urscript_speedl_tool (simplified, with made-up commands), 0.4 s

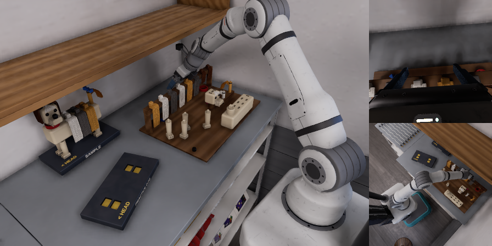R -43 569 1075, -46 82 33, 58 -1 81, 110. Base. Camera 699, -1 60 80, 100 2 0

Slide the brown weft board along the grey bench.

speedl(in_tool([-0.084, 0.000, -0.052, 0.00, -0.31, 0.00]), a=5)
rq_move(0)
set_base([0.000, 0.000, 0.000])
